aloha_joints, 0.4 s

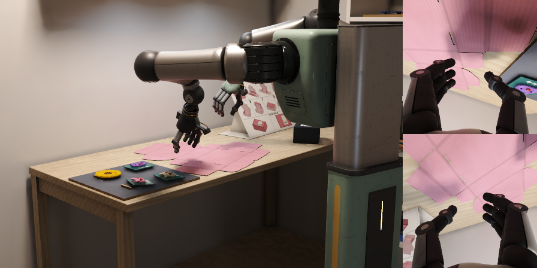R joints 111 17 -126 69 -51 21 60, 727 -124 169, 26 15 -95, 0 99 15, 50, tips 0 -35 145, 23 33 146, 0 33 146, -23 33 146. L joints 87 38 -99 100 -61 -25 76, 634 145 79, 45 -9 -89, -27 94 -23, 56, tips 0 38 145, 23 -36 146, 0 -36 146, -23 -36 146. Torso joints 696. Base. Camera -1130 1236 563, 81 -54 -21, -55 -83 -1
[1.519, 0.657, -1.721, 1.748, -1.067, -0.439, 1.329, 0.44, 0.000, 0.038, 0.145, 0.023, -0.036, 0.146, 0.000, -0.036, 0.146, -0.023, -0.036, 0.146, 1.932, 0.288, -2.206, 1.203, -0.890, 0.370, 1.049, 0.40, 0.000, -0.035, 0.145, 0.023, 0.033, 0.146, 0.000, 0.033, 0.146, -0.023, 0.033, 0.146, 0.696, 0.000, 0.000, 0.000]

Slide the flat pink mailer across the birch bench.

[1.509, 0.658, -1.727, 1.743, -1.046, -0.452, 1.315, 0.44, 0.000, 0.038, 0.145, 0.023, -0.036, 0.147, 0.000, -0.036, 0.147, -0.023, -0.036, 0.147, 1.714, 0.248, -2.189, 0.866, -0.712, 0.350, 0.885, 0.40, 0.000, -0.034, 0.145, 0.023, 0.034, 0.146, 0.000, 0.034, 0.146, -0.023, 0.034, 0.146, 0.697, 0.000, 0.000, 0.000]
